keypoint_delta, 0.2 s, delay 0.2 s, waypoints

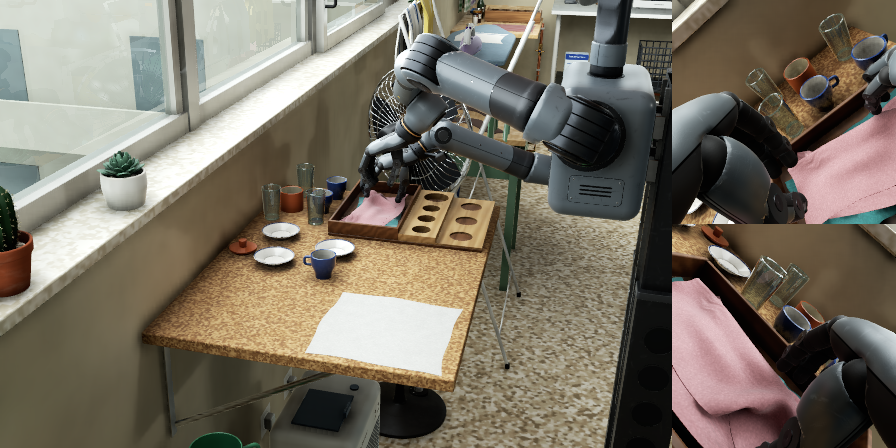R 123 753 1991, -25 97 -3, -96 -26 -7, 70, tips 17 3 123, 27 90 125, 6 91 124, -16 90 121. L 113 659 1842, -2 100 4, 95 3 -33, 23, tips 17 -27 123, 25 -67 125, 6 -67 125, -14 -67 121. Base. Camera 794, 0 39 92, 100 0 0

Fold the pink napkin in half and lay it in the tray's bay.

R505501508504500500495498499t500500500i500500500m500500500r500499500 L499500500496501502505501499t500501500i500499499m500501499r500501500 B500500500
